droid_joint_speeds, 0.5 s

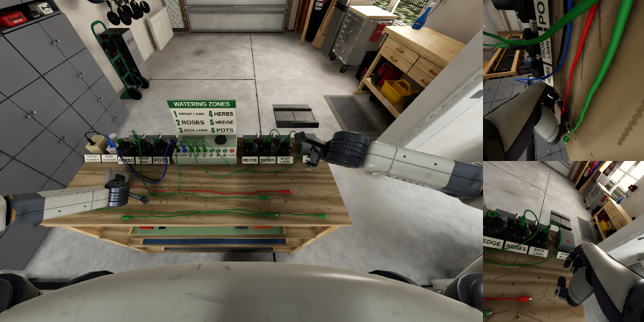R joints 66 65 -79 132 38 -83 93, 474 -244 1048, 4 10 -99, 93 -37 0, 10, tips 17 29 106, 18 65 107, 6 43 74, -10 40 66, -21 39 60. L joints 66 71 -116 98 -3 -66 66, 467 566 885, 0 79 -61, -100 0 0, 2, tips 18 -35 106, 18 -59 109, 7 -45 62, -10 -42 56, -22 -41 50. Torso joints 815. Base. Head 0 53. Camera 124 0 1518, 60 0 -80, 0 -100 0

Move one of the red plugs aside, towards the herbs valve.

[0.00, 0.00, 0.00, 0.00, 0.00, 0.00, 0.00, 0.89, 0.000, 0.000, 0.000, 0.000, 0.000, 0.000, 0.000, 0.000, 0.000, 0.000, 0.000, 0.000, 0.000, 0.000, 0.000, 0.00, 0.00, 0.00, 0.00, 0.00, 0.00, 0.00, 0.82, -0.002, 0.022, 0.000, 0.000, -0.014, -0.002, 0.000, -0.001, 0.016, -0.002, 0.003, 0.016, 0.002, 0.004, 0.010, 0.000, 0.000, 0.000, 0.000, 0.00, 0.00]
